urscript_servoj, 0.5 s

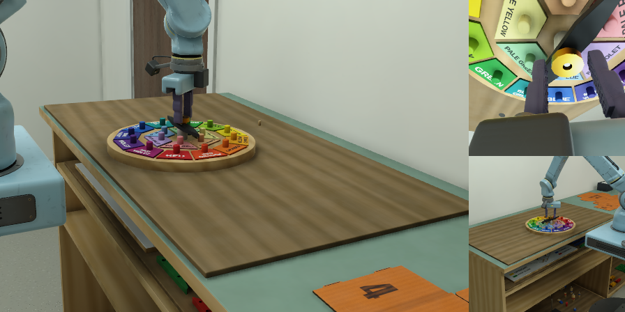R joints -32 39 -17 114 14 34 39, 502 154 842, 1 0 -100, -76 -65 -1, 38. Torso joints 495. Base. Camera 3 -894 1126, 48 82 -31, 87 -50 4
servoj([-0.5613, 0.6852, -0.3021, 1.9901, 0.2428, 0.5930, 0.6865])
rq_move(121)
set_torso([0.495])
set_base([0.000, 0.000, 0.0000])

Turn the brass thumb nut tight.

servoj([-0.3607, 0.6389, 0.0056, 2.0552, -0.1420, 0.5002, -0.0804])
